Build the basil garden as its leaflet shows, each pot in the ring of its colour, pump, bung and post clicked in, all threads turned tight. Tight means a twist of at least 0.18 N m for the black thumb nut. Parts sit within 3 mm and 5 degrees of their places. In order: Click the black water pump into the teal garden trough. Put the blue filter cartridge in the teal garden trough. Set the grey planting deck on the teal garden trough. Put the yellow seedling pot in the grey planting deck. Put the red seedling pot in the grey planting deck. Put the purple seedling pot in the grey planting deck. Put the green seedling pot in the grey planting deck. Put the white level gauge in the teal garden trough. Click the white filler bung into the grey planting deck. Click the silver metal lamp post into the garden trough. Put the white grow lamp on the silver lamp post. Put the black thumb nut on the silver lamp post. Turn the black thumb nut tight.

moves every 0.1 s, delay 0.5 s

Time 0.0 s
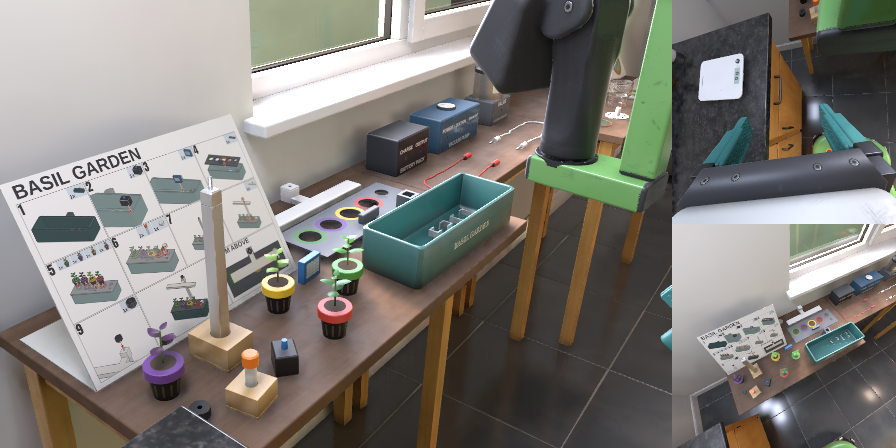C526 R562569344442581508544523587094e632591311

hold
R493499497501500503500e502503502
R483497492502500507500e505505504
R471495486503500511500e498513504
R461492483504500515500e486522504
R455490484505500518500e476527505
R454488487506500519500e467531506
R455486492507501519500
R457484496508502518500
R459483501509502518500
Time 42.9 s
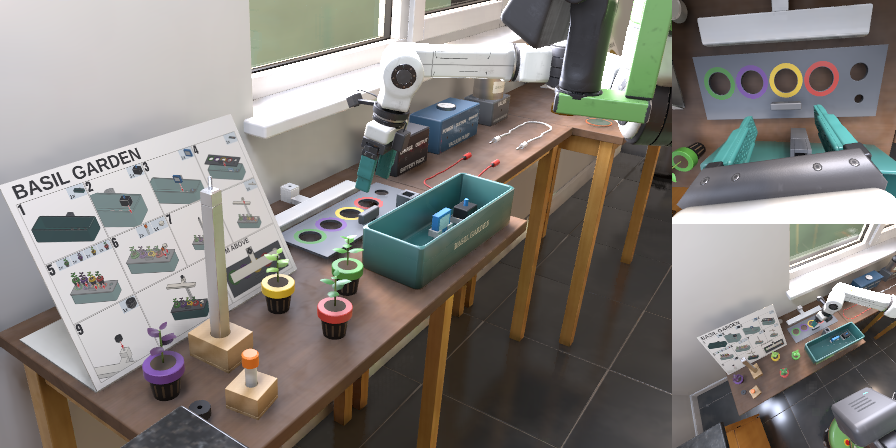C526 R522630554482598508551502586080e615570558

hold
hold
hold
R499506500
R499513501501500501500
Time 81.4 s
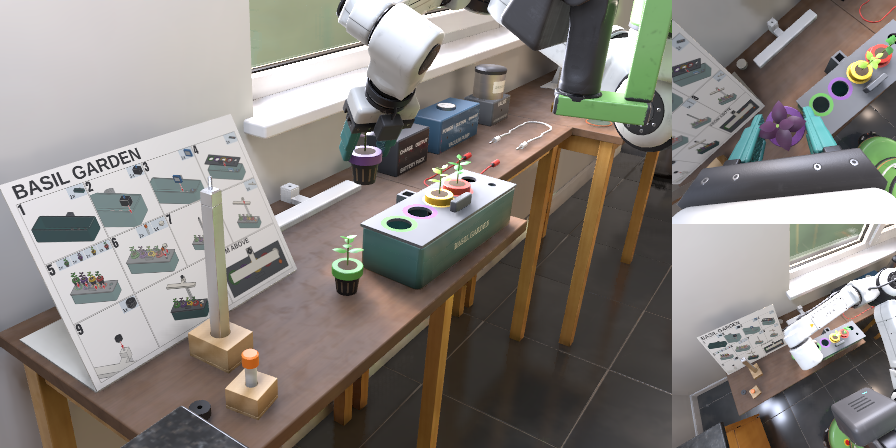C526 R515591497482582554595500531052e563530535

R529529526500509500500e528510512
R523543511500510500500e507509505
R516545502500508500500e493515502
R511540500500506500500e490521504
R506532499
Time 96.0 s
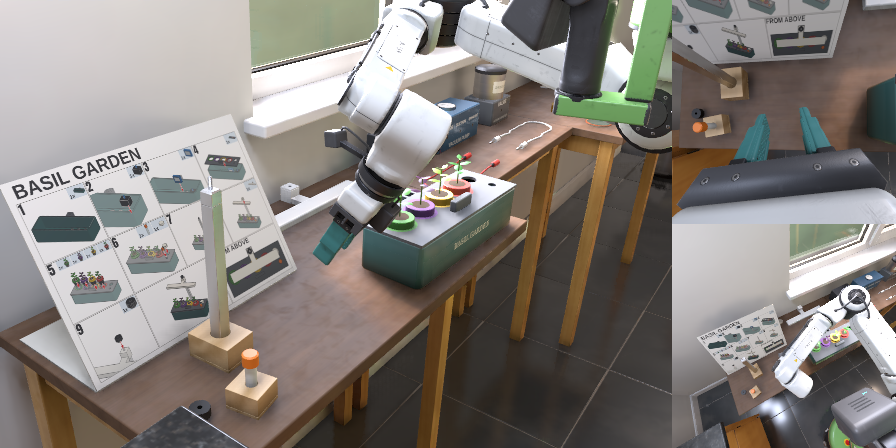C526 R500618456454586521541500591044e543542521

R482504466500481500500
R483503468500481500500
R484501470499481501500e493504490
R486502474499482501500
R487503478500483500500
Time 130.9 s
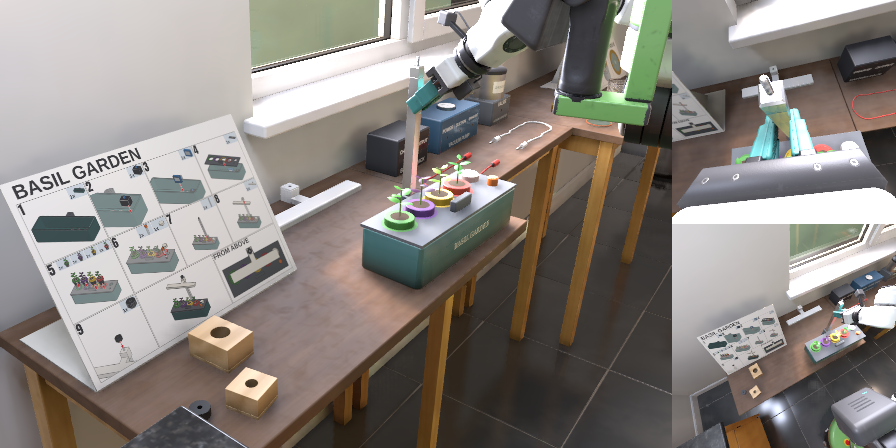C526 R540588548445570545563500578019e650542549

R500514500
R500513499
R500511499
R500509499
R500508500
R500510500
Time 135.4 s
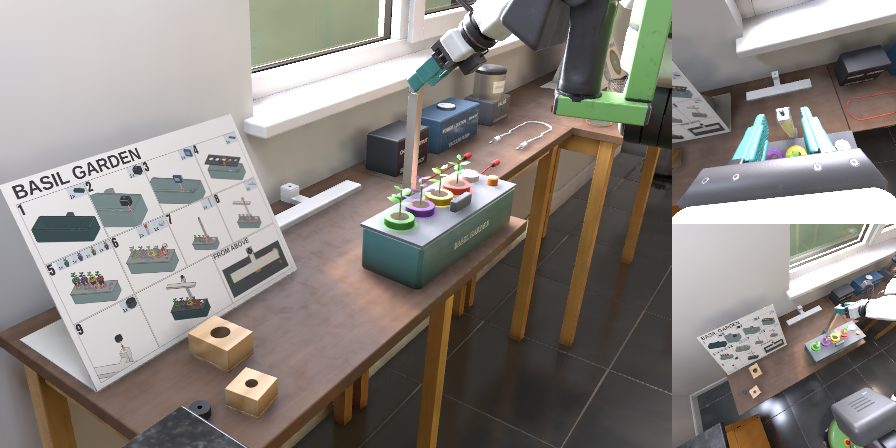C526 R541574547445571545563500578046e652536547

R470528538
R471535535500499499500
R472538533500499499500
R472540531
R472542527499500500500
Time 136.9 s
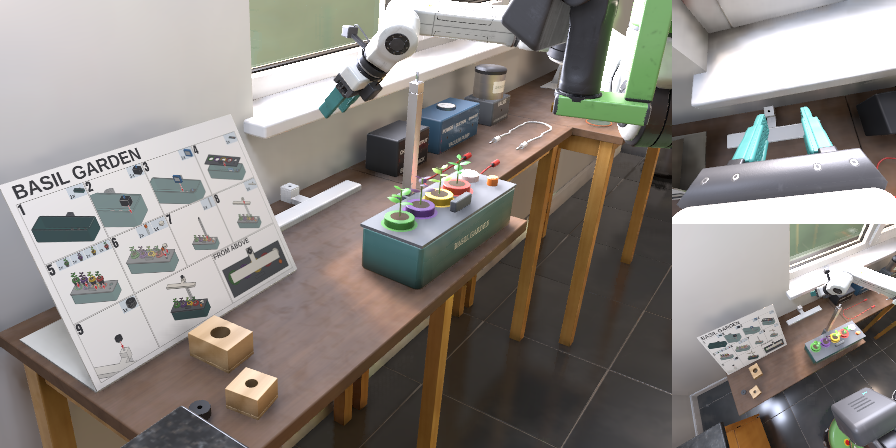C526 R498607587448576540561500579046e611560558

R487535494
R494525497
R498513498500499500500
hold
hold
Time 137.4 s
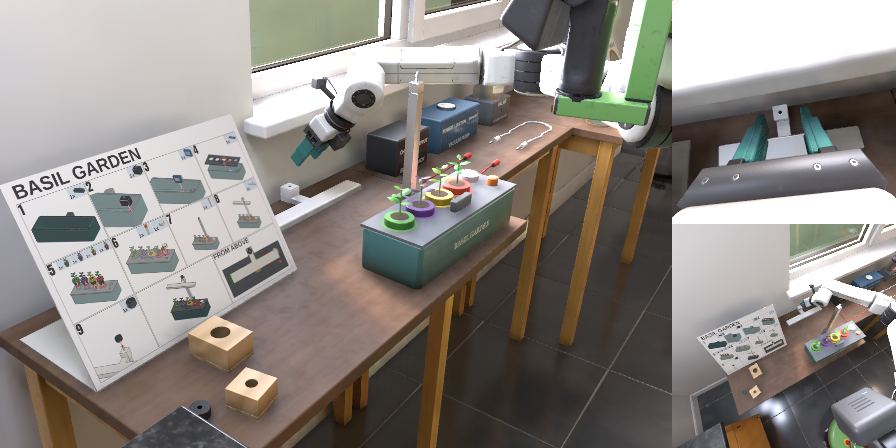C526 R484632583449577539560500580046e596573556

R500500500
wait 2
R500501500
R500508501500501500500
R500516502
R500519501e497507498
R500519500
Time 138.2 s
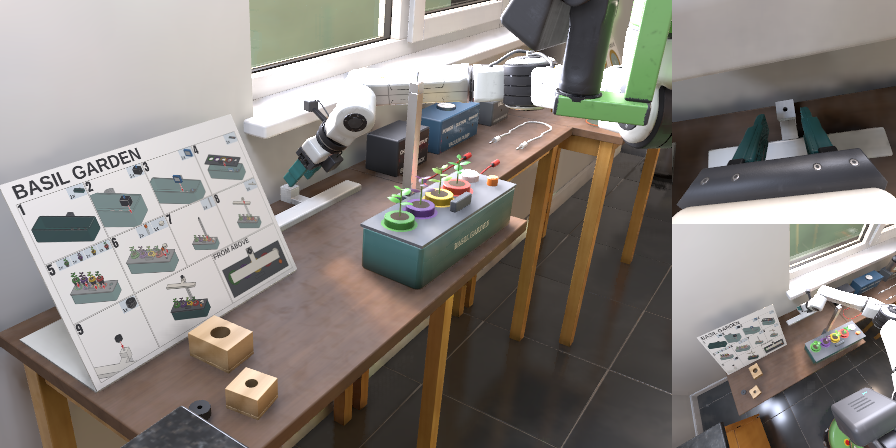C526 R483639582448577538560500580046e594577555

R500517500
R500516500
R500509500
hold
hold
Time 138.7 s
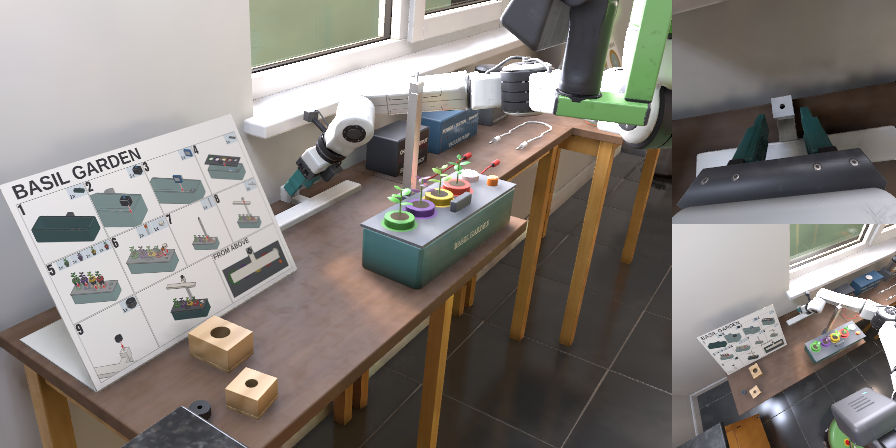C526 R483646582449577539560500580046e593580554

R500500500500500500469
hold
hold
hold
hold
hold
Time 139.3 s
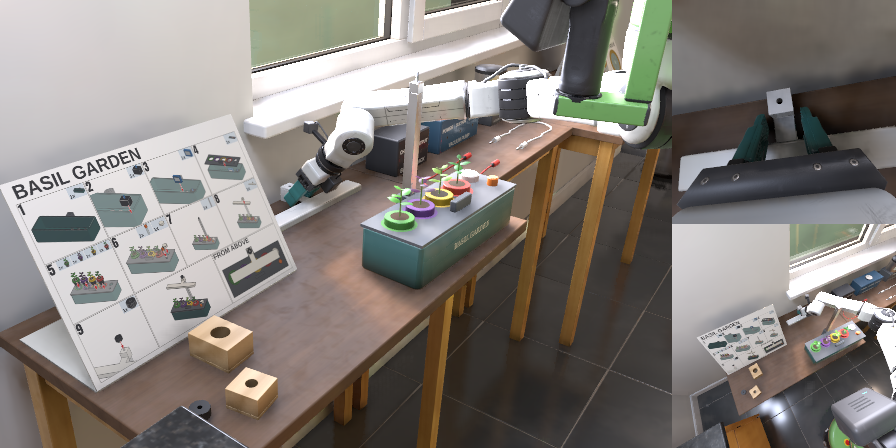C526 R483651582449577539560500580046e592583553

hold
hold
hold
hold
R502487499
R505475499
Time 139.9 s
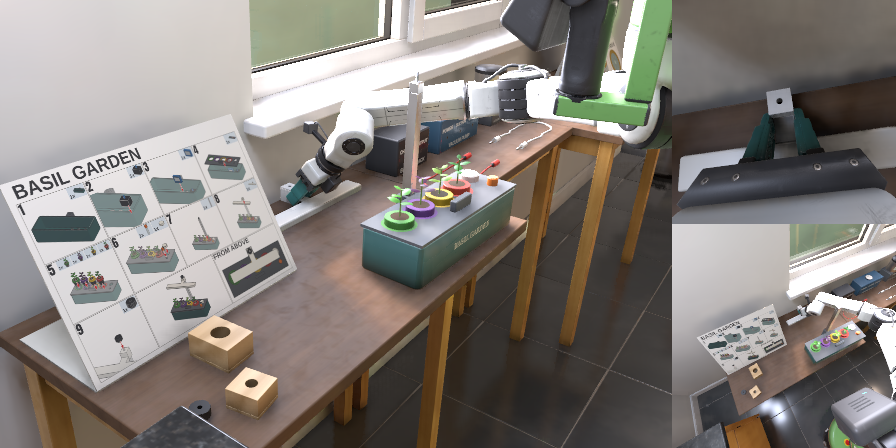C526 R483651582449577539560500580029e592583553

R510467501
R517466505
R528465512500501500500
R538466518
R541466520
R541465520
R536460516
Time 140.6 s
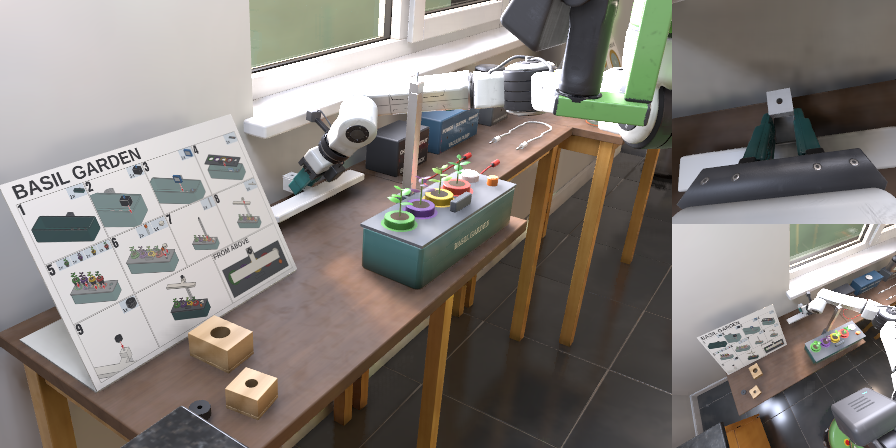C526 R486641583449577539560500580029e598576556

R530453513
R523448508
R517445504500501500500
R510443501
R505443497
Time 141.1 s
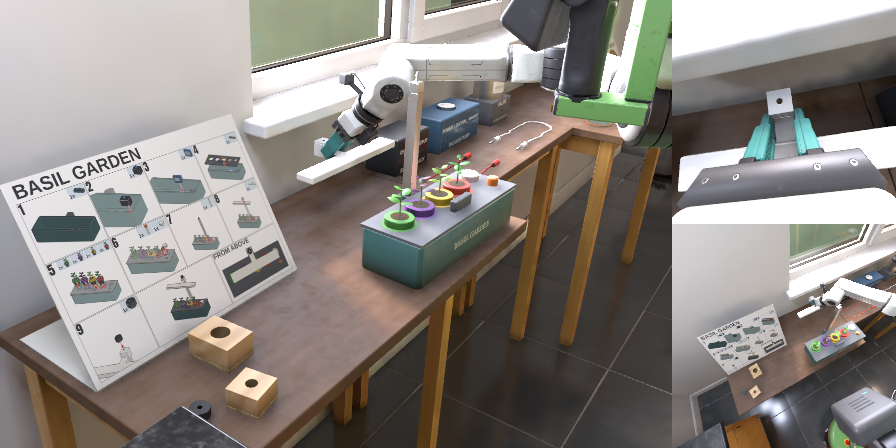C526 R503625591449576539561500579029e615569558

R504443494
R505443491
R511446485500501500500
R518452479
R527461473
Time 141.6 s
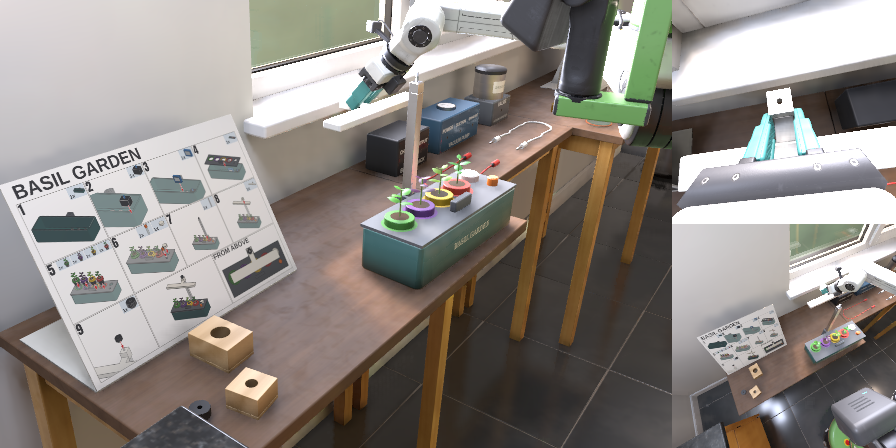C526 R515595594449576540562500579029e626551557

R534471468
R539484464
R542494462
R544500462499501500500
R544502463
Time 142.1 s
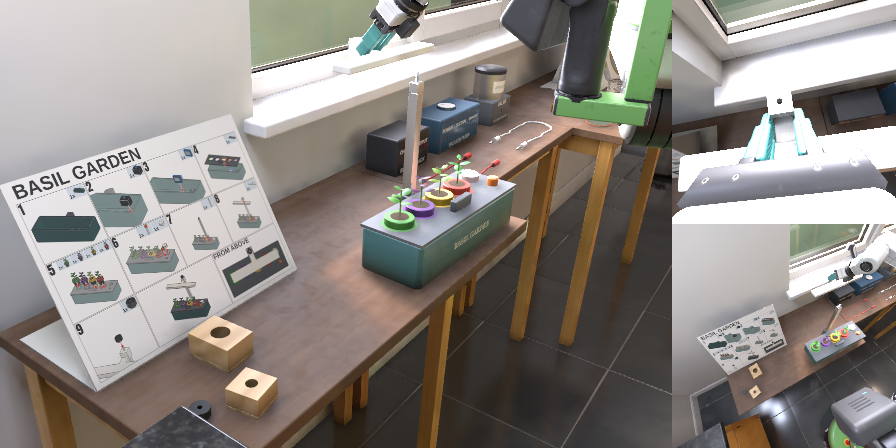C526 R521567587449576540562500578029e633536553

R541504465
R538506468
R528509476
R517511485
R507508494
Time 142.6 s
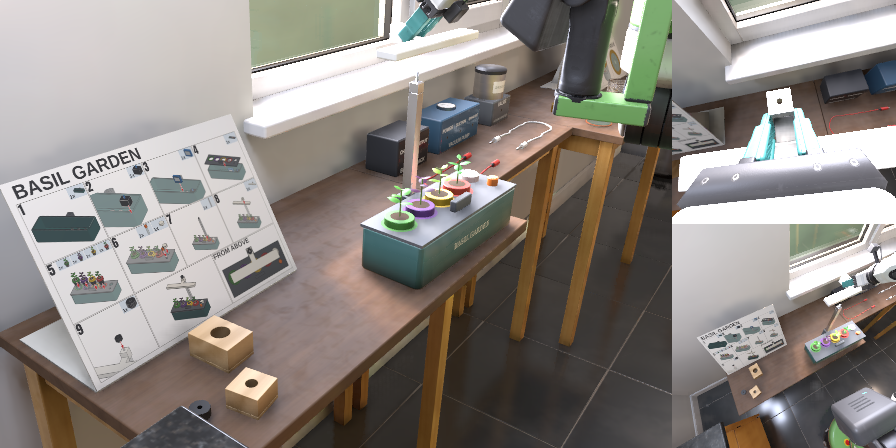C526 R542561568449576541563500578029e655532544

hold
R500501500
hold
hold
hold
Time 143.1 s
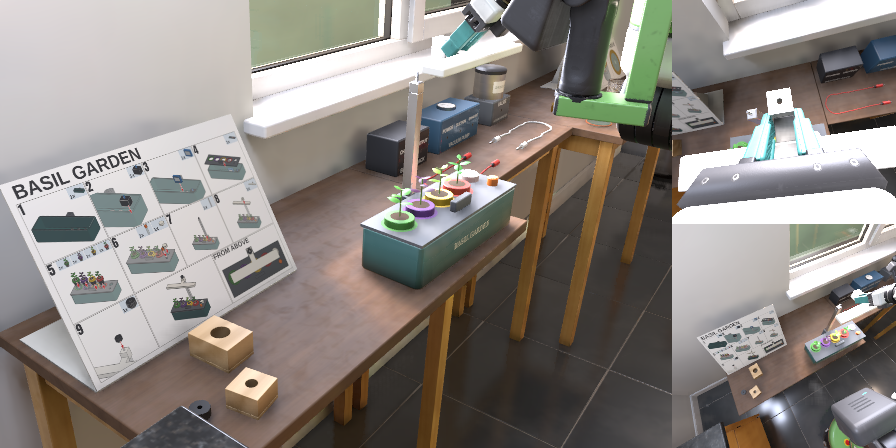C526 R557565555449576541563500578029e668535537

hold
R492499494
R484499487
R478500483
R478500483
R479502484
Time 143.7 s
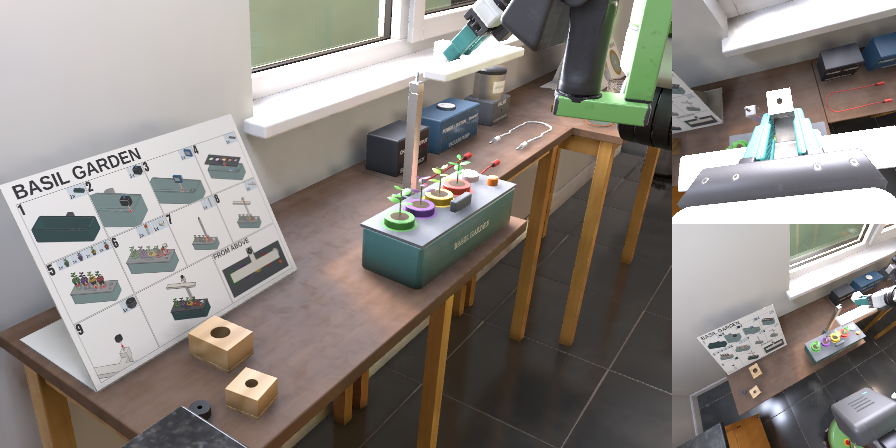C526 R557566555450576540563501578029e668535537

R482505487e477495510
R489510492e483509512
R495513496e491515511
R499514499
R500513499
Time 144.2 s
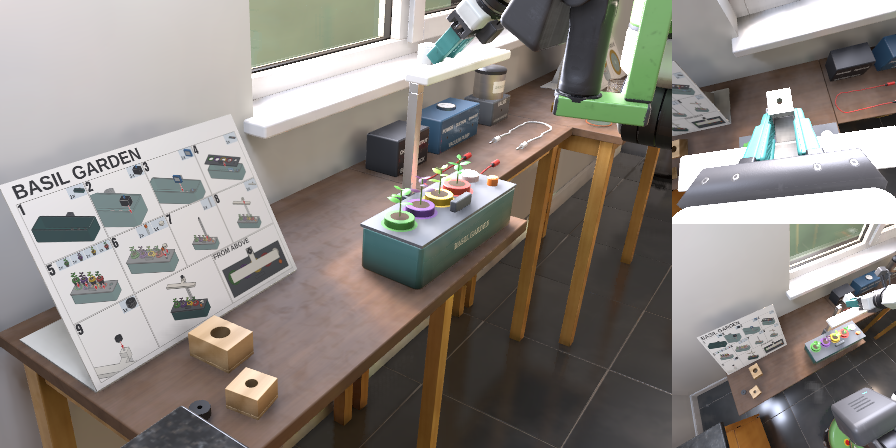C526 R547566547450576541563501577029e657528541

R501512500
R501509500
R500506500500500499500
hold
hold
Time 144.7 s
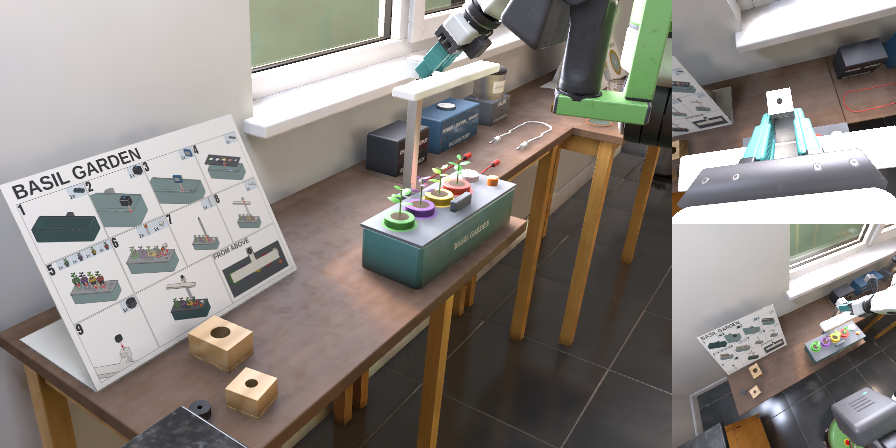C526 R544572545450576541563501578029e652532546

hold
R500506500
R500512500
R500513500
R500509500
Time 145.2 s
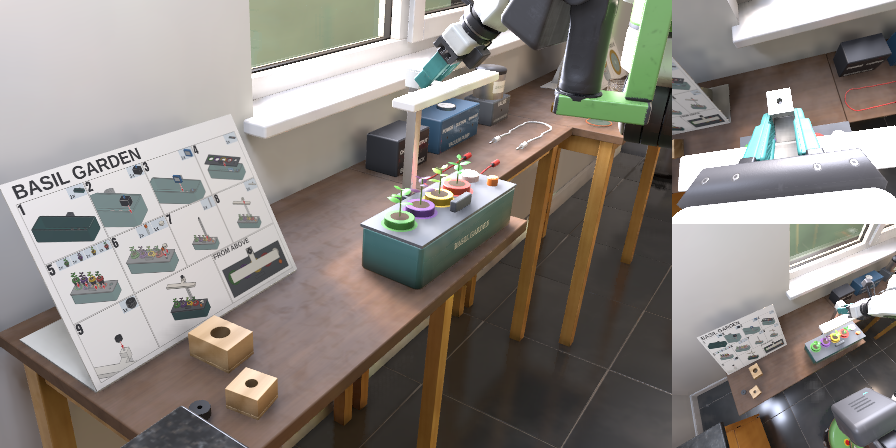C526 R544576545450577540563500578029e652534546

R500506500
hold
hold
R500500500500500500517
hold
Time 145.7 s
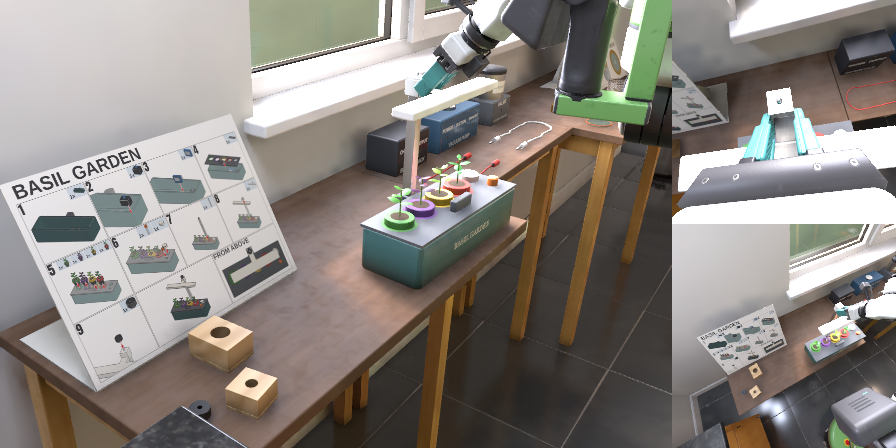C526 R544580545450577540563500578029e651536547

hold
hold
hold
hold
R500498500
R502488499
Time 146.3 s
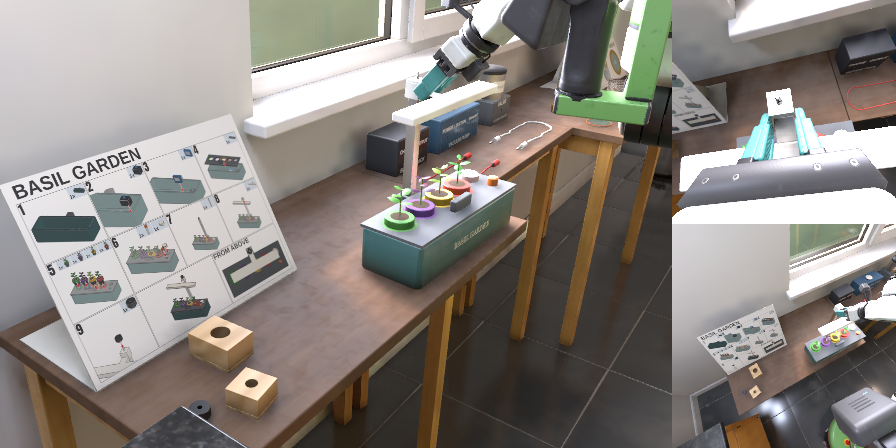C526 R544581545450576541563500578041e652537547

R503478497
R501471492
R496470486499499499500
R486479473499496497500
R476491461499494495500e454488512
R470499455498494494500e437499518
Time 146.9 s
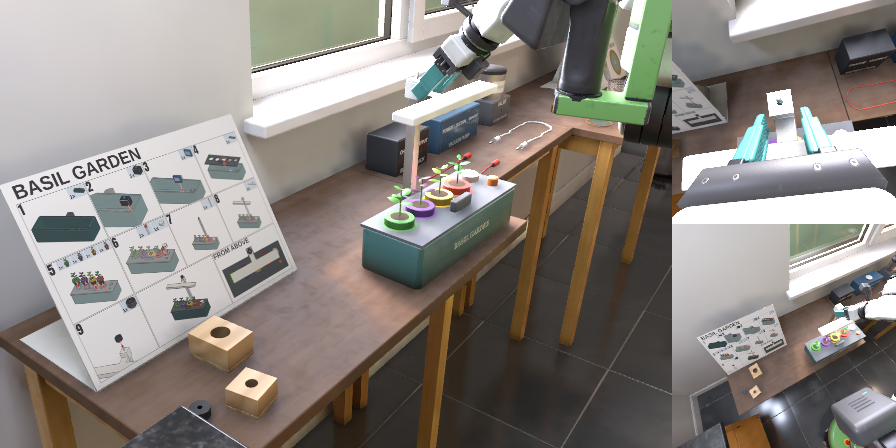C526 R544578545450576541563500578046e652534546

R469501454498494494500e432500515
R469504454498494494500e430501510
R470508454499494495500e430503505
R470512455498494495500e434499497
R471513454498494494500e437494490
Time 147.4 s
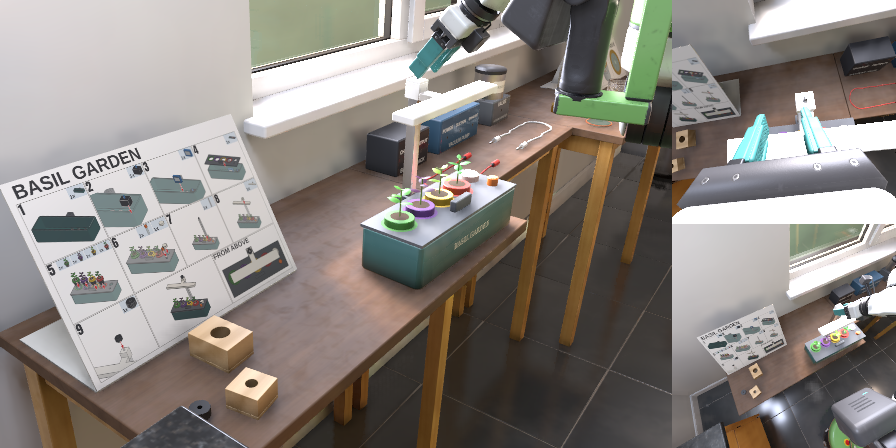C526 R537568531452580536558498581046e635527549

R471514455498493493500e439498487
R471516455498492493500e436513487
R471518456498492493500e438518485
R472519456498492494500e443514480
R472519456498492494500
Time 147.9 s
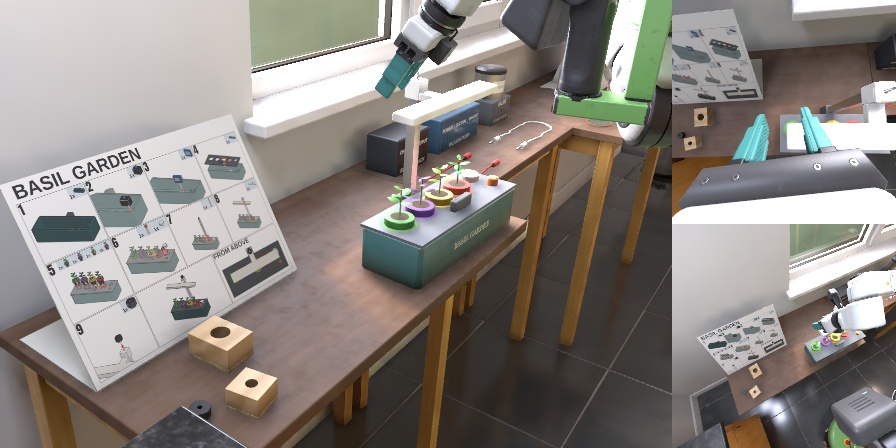C526 R521572507457586529549495587046e599526550

R472520456498493494500
R472521457498493494500
R473521458497493494500
R473523458497493494500
R474524458498492494500
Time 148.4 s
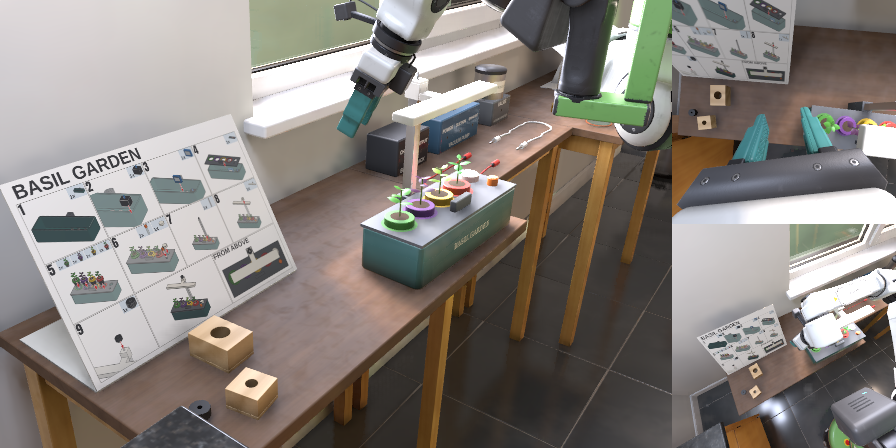C526 R506581483465591520535493593046e568532540

R474525459498492494500
R474526460498492494500
R475528460498493494500
R475529461498494495500
R476531463498494495500
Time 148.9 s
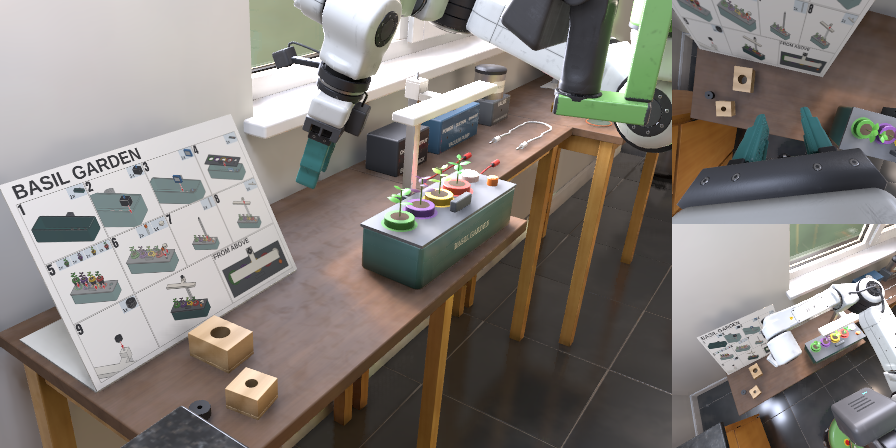C526 R491593461474596513522493597046e545540523

R477533464498494495500
R477535465498494495500
R478536466497493495500
R479538467497493495500
R479538469498494495500
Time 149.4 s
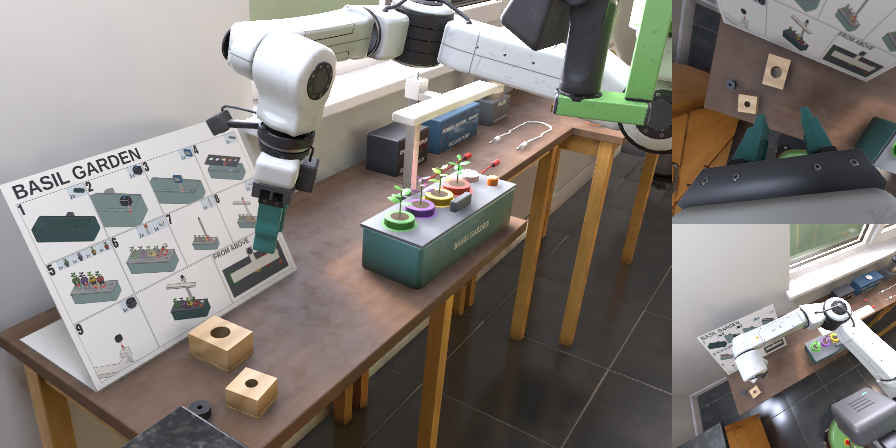C526 R478608440484599507509494599046e530551503

R481537472498494495500
R485535476498494495500
R490531485
R494524492
R497513499
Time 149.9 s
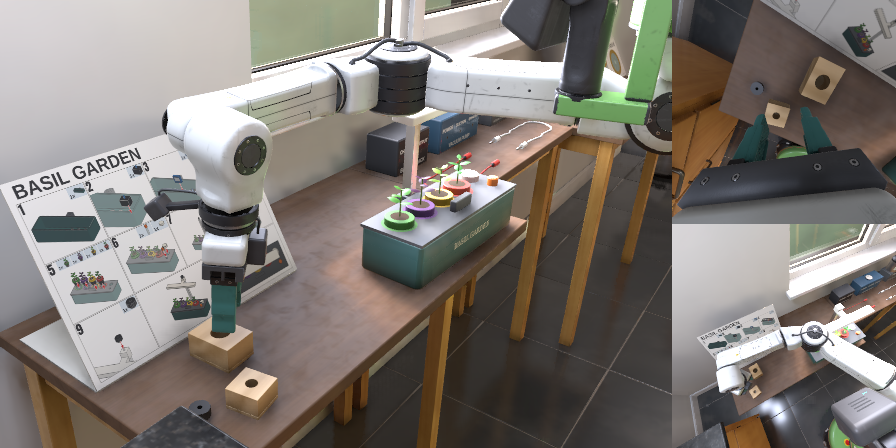C526 R466627421495600502496498600046e523564480

hold
hold
hold
hold
hold
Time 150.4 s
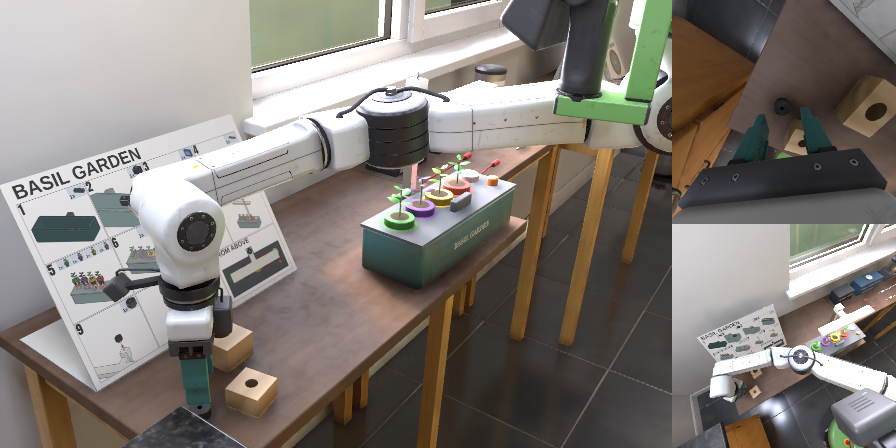C526 R461643412501600500490500599046e522573465

R499509499
R499518498
R500522498
R500519499
R500511500
R500504500
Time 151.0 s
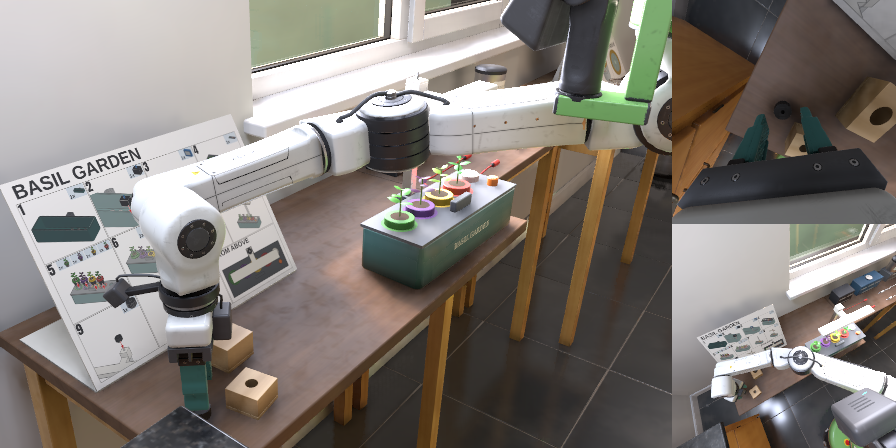C526 R460645412500600500490500600046e523574465

hold
R500500500500500501469
hold
R500499500
hold
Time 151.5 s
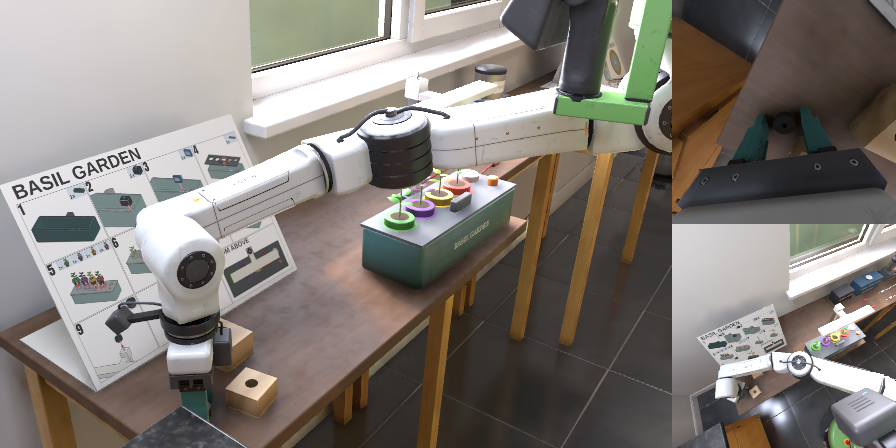C526 R460653412500600500490500599046e523578462

hold
hold
hold
hold
hold
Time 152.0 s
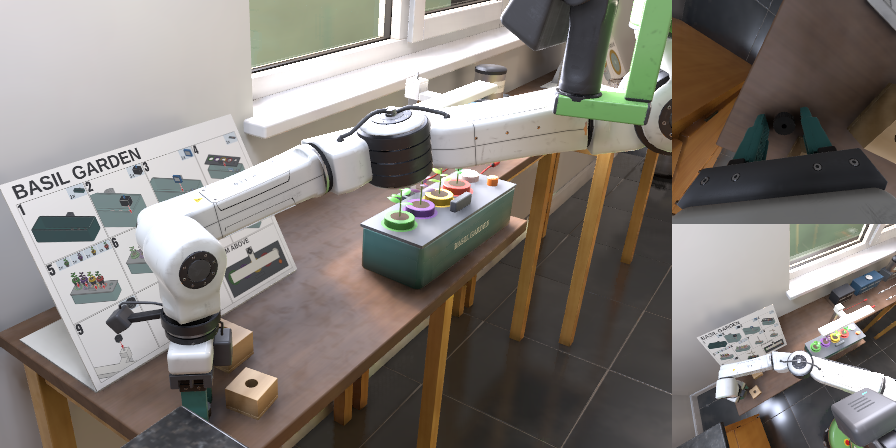C526 R460653412499600500490500600036e523578463

hold
R501488501
R502476503500499500500
R506466511500496500500
R511463519500493499500
R516459526499490499500
R518458530500488499500
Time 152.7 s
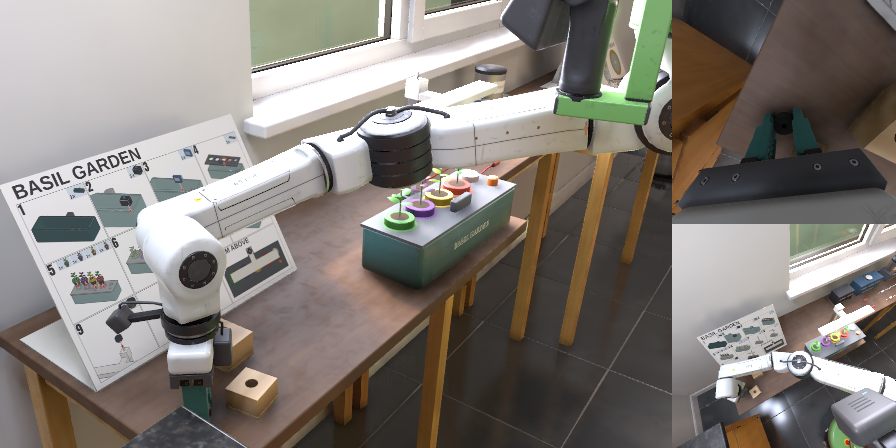C526 R460652412500600500490500599026e523577464

R519458534500488500500
R520458533500488499500e510481542
R521459535500488499500
R521461535500488499500
R521462537500489499500
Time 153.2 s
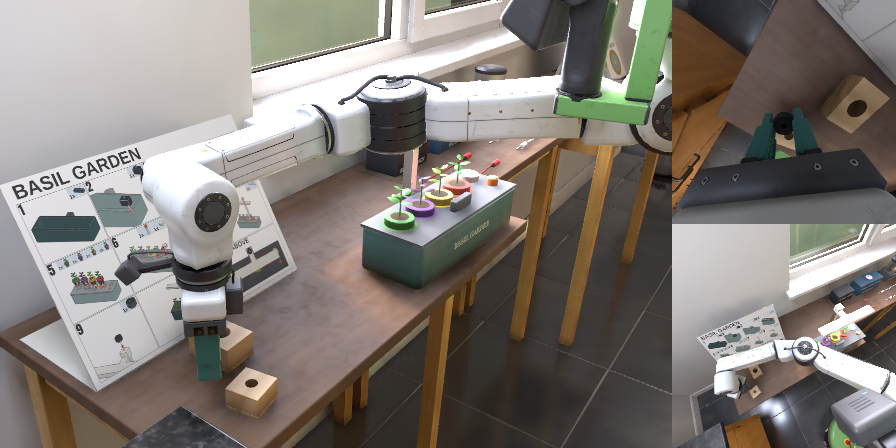C526 R465634420499600499478500598026e523566482

R522463537500489499500
R523465539501489499500
R523466540501488500500
R524468541500487500500
R524469541500486499500
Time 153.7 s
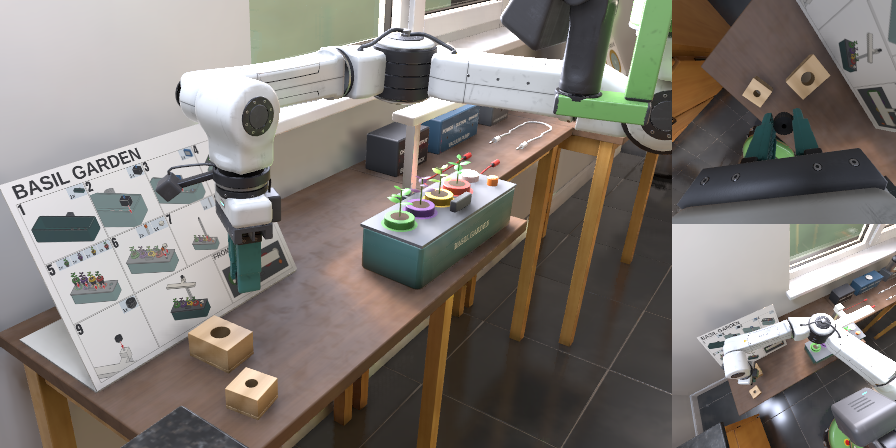C526 R476612438499600499458500591026e530556504

R524470541500486499500
R525471542500487499500e533483531
R525472543500488499500e537477529
R525473543500488499500
R525474543500487500500
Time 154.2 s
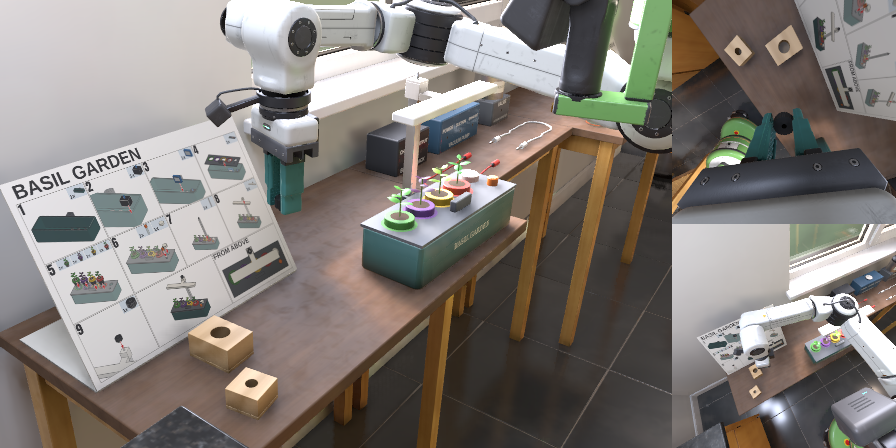C526 R488595459499600500439500579026e543546523

R526475544500487500500e540485523
R526475544500487499500e543480520
R526476544500486499500
R526478544500485500500
R527480545501485500500
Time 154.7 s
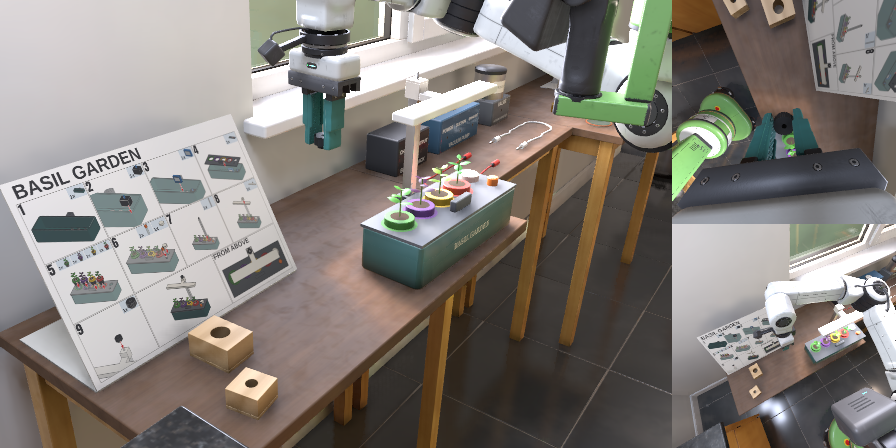C526 R501580482500600500422500563026e562538538

R527482546501488500500e544486510
R527484546500490499500e544486508
R528487547500491500500
R527492548500490500500e541499507
R528496548500489500500e540495503
